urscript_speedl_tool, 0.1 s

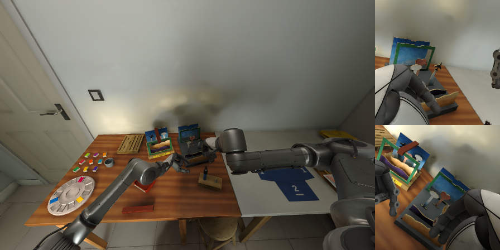R 103 495 408, 0 100 0, -32 0 95, 30, tips 15 28 134, 26 74 135, 7 74 135, -11 43 71. L -1 566 408, 80 60 1, 2 0 -100, 22, tips 14 -24 134, 16 -77 135, 7 -47 80, -11 -43 71. Base. Camera 726, 0 59 81, 100 0 0

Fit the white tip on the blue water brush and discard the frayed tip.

speedl(in_tool([0.001, -0.009, 0.008, 0.00, 0.00, 0.00]), a=5) # right
rq_move(182) # right
set_thumb([0.000, 0.000, 0.000]) # right
set_index([0.000, 0.000, 0.000]) # right
set_middle([0.000, 0.000, 0.000]) # right
set_ring([0.000, 0.000, 0.000]) # right
speedl(in_tool([-0.010, -0.012, 0.089, -0.17, -0.06, 0.07]), a=5) # left
rq_move(199) # left
set_thumb([0.000, 0.000, 0.000]) # left
set_index([0.000, 0.000, 0.000]) # left
set_middle([0.000, 0.000, 0.000]) # left
set_ring([0.000, 0.000, 0.000]) # left
set_base([0.000, 0.000, 0.00])
